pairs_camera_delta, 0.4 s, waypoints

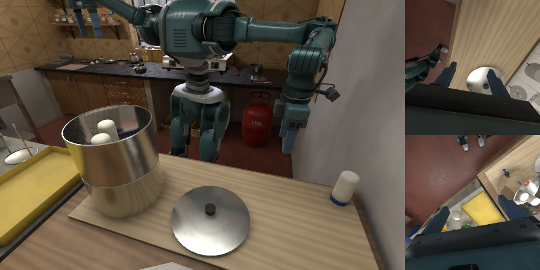R -394 -359 709, 2 85 53, 74 34 -57, 110. L 228 15 552, 1 84 54, -21 53 -82, 70. Base. Camera 542, -2 -85 -53

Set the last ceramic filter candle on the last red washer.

R: position x=+0 y=+1 z=+0 | L: position x=+111 y=+37 z=+12 rotation rx=-1.2 ry=-26.3 rz=-17.2 | base forward=+0 left=+0 turn_left=+0.0
